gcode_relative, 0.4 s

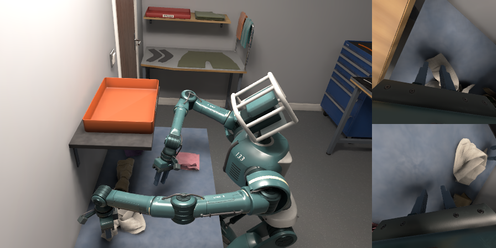R 452 2 96, 26 26 -93, 68 63 36, 34. L 644 228 39, 1 1 -100, 35 -94 -1, 29. Base. Camera 394 893 1028, -4 -83 -56, -100 1 6

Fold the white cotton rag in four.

T2 G91 G1 X-0.1 Y-0.3 Z-6.3 A0.1 B0.1 C-0.3 S28.7
